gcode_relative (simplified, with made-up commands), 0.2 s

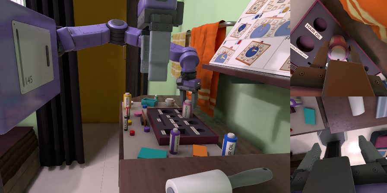R 390 -167 297, 0 0 -100, 0 -100 0, 94. L 646 269 99, 14 10 -99, 59 -81 0, 46. Base. Camera 331 -499 333, 14 96 -25, 99 -14 4

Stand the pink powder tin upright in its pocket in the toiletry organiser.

T2 G91 G1 X0.2 Y0.0 Z-4.6 A0.0 B0.0 C0.0 S40.6
